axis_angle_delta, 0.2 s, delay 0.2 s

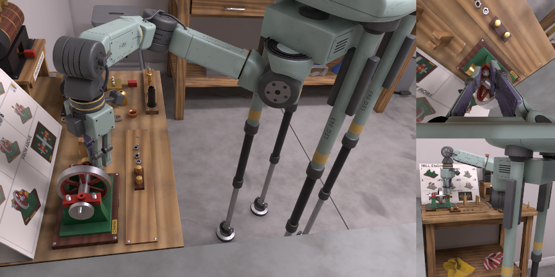R 725 -106 115, 0 0 -100, -20 98 0, 17. Base. Camera 955 425 666, -56 -51 -65, -73 68 9

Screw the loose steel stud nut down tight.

position: 0.1 0.2 0.0; rotation: 0.00 0.00 -1.00 19.0; gripper: 0.9
base: 0.0 0.0 0.0
